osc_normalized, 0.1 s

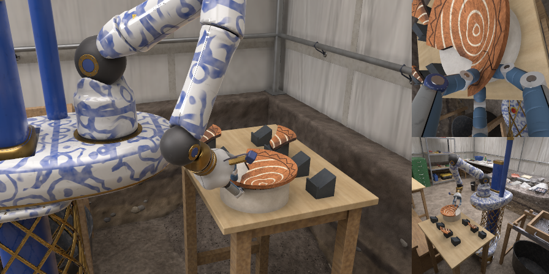R 323 -142 78, 59 48 -64, -52 -38 -77, 18, tips 0 -9 145, 18 11 146, -18 9 147. Base. Camera 23 -925 529, 27 89 -37, 96 -29 -1

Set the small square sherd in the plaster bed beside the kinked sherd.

[0.000, 0.000, 0.000, 0.000, 0.000, 0.000, 0.95, 0.000, 0.000, 0.000, 0.000, 0.000, 0.000, 0.000, 0.000, 0.000, 0.000, 0.000, 0.000]
